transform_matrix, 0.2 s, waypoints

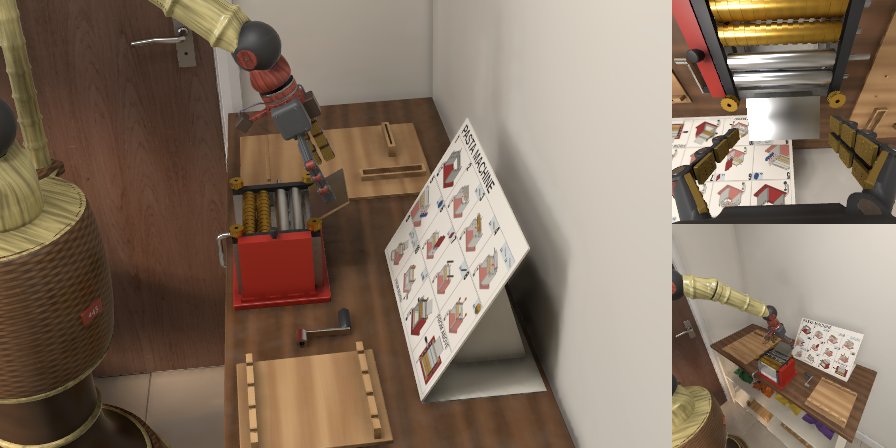R 652 159 174, 32 18 -93, -49 87 0, 132. Base. Camera 1322 -1213 1026, -37 77 -52, 91 41 -5
matrix: -0.810 -0.490 0.322 0.652 -0.455 0.872 0.181 0.159 -0.370 0.000 -0.929 0.174; gripper: 0.132
base: 0.000 0.000 0.000

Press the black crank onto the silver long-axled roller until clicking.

matrix: -0.811 -0.490 0.320 0.644 -0.455 0.872 0.181 0.156 -0.368 0.001 -0.930 0.203
